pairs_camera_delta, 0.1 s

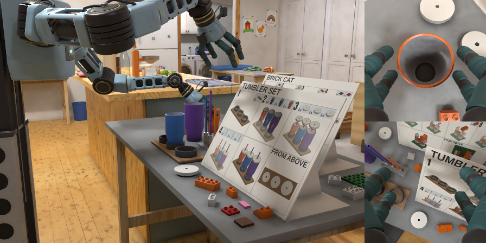R 124 -188 1098, 43 69 58, 71 14 -69, 84, tips 19 -50 131, 19 51 131, -19 50 131, -19 -50 131. L 131 -32 1605, 74 67 12, -4 21 -98, 78, tips 19 47 131, 19 -47 131, -19 -47 131, -19 47 131. Base. Camera 386, -1 -98 -21

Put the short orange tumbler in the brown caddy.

R: position x=+0 y=+0 z=+0 grip=+1 thumb thumb_x=+0 thumb_y=+0 thumb_z=+0 index index_x=+0 index_y=+0 index_z=+0 middle middle_x=+0 middle_y=+1 middle_z=+0 ring ring_x=+0 ring_y=-1 ring_z=+0 | L: position x=+1 y=+2 z=+0 grip=-9 thumb thumb_x=+0 thumb_y=-5 thumb_z=+0 index index_x=+0 index_y=+4 index_z=+0 middle middle_x=+0 middle_y=+4 middle_z=+0 ring ring_x=+0 ring_y=-4 ring_z=+0
